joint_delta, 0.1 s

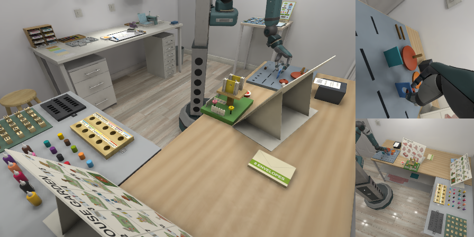R joints 46 53 118 -35 -39, 415 -384 870, -12 -42 -90, 96 -28 0, 7, tips 16 31 124, 15 62 125, 7 43 74. Torso joints 748. Base. Camera -17 -1560 1357, -14 77 -62, 99 16 -2

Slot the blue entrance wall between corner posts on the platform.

R500507497495500499t500500500i500500500m500500500 B500500500
